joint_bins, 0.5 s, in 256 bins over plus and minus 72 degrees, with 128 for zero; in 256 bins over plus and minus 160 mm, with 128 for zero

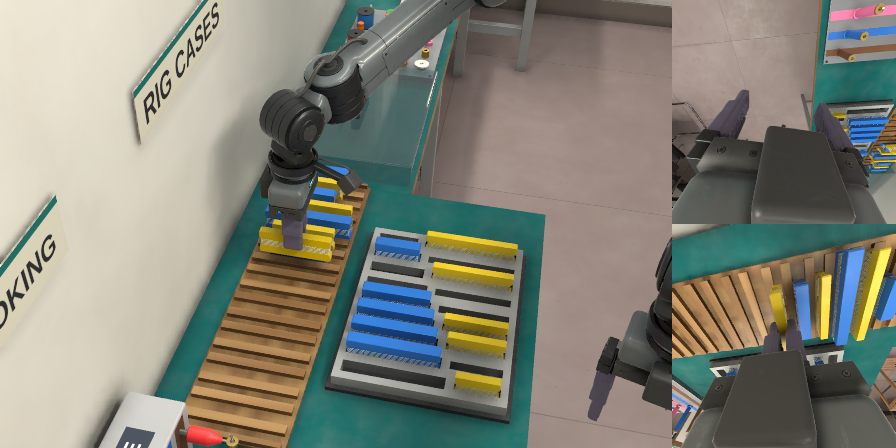R joints -26 -10 22 102 -4 -74 54, 229 -336 77, 0 0 -100, -96 -27 0, 11. L joints 3 0 -5 99 -1 -102 6, 449 209 228, 0 0 -100, 0 -100 0, 94. Torso joints 684. Base. Camera 1081 187 953, -67 -36 -65, -48 88 1

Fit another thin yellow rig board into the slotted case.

113 139 90 139 153 129 142 0 128 128 128 128 128 128 128 255 128 128 128 128
